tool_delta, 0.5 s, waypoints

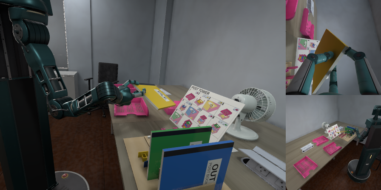R -9 182 744, 60 -13 79, 31 -87 -38, 26, tips 0 -8 151, 25 14 156, -24 14 155. Base. Camera 1211, 2 27 96, 100 -7 0

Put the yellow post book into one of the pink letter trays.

R574371567527554465485t500519488i490493496m510494497 B500500500
